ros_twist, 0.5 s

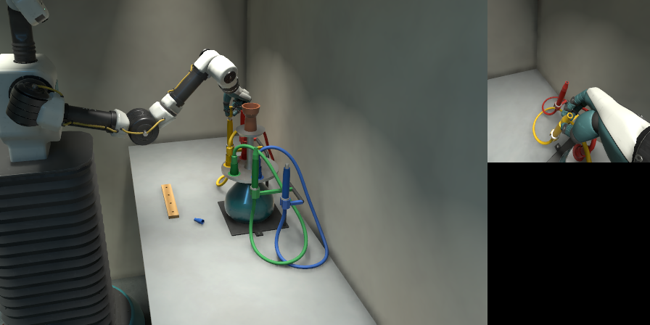R 643 -34 331, -16 27 -95, 86 51 0, 9, tips 14 34 124, 24 58 126, 6 58 125, -10 43 56, -22 42 51. Base. Camera 272 -1584 922, 23 87 -44, 97 -26 1

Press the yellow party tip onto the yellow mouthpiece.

twist: {linear: {x: -0.001, y: -0.001, z: -0.012}, angular: {x: 0.00, y: 0.00, z: 0.00}}
gripper: {position: 0.000}
thumb: {thumb_x: 0.000, thumb_y: 0.000, thumb_z: 0.000}
index: {index_x: 0.000, index_y: 0.000, index_z: 0.000}
middle: {middle_x: 0.000, middle_y: 0.000, middle_z: 0.000}
ring: {ring_x: 0.000, ring_y: 0.000, ring_z: 0.000}
little: {little_x: 0.000, little_y: 0.000, little_z: 0.000}
cmd_vel: {linear: {x: 0.000, y: 0.000}, angular: {z: 0.000}}
